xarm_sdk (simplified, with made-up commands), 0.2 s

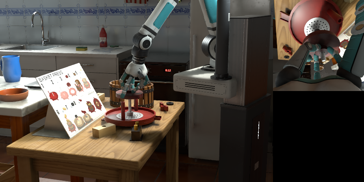R 364 256 160, 26 -3 -96, 96 -6 26, 36, tips 0 -1 142, 111 -36 130, 22 28 146, -31 28 147, -25 -9 108. Base. Camera -782 1650 578, 61 -76 -23, -78 -62 -2
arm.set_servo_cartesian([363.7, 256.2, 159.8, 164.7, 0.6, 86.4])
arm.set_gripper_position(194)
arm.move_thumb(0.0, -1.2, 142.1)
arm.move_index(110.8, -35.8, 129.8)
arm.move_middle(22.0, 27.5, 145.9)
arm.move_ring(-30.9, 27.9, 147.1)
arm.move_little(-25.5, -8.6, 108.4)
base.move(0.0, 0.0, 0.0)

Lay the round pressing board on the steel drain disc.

arm.set_servo_cartesian([363.8, 256.2, 124.2, 162.5, 0.8, 86.4])
arm.set_gripper_position(113)
arm.move_thumb(0.0, 0.3, 141.5)
arm.move_index(111.7, -36.0, 129.0)
arm.move_middle(5.7, 22.8, 140.4)
arm.move_ring(-14.6, 22.1, 143.0)
arm.move_little(-25.6, -8.7, 108.3)
